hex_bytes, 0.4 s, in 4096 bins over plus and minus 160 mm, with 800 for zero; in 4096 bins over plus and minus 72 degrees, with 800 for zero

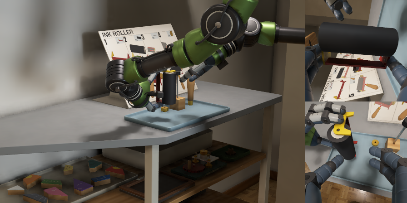R 115 322 1599, -70 65 30, 41 2 91, 43, tips 0 -30 146, 12 30 147, -12 30 147. L 27 359 1607, 55 1 84, -1 100 0, 102, tips 0 59 145, 12 -60 147, -12 -60 147. Base. Camera 473, 0 25 97, 100 -1 0

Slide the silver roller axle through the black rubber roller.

8C39988087D065B83DB6C80082E7F48007C97FA8007C97FA8008008008008008004F7800800800800800800800800800800800800
